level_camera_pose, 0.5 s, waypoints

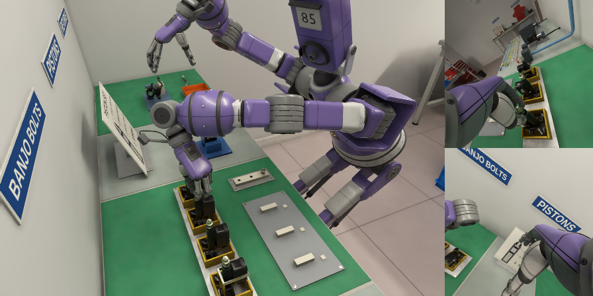R -159 309 844, 0 100 0, -94 0 -35, 96, tips 15 -12 123, 21 106 124, 4 106 125, -13 107 122. L -94 557 557, 0 100 0, -68 0 73, 13, tips 15 -33 125, 24 -61 126, 6 -61 126, -10 -40 63. Base. Camera 1491, -2 59 80, 100 4 0
R460577461500600500406500465096t500500500i500500500m500500500r500500500 L477639389500600500432500573013t500500500i500500500m500500500r500500500 B500500500

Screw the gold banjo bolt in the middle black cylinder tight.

L476639389500600500458500591000t501487497i498509497m500508498r500500501
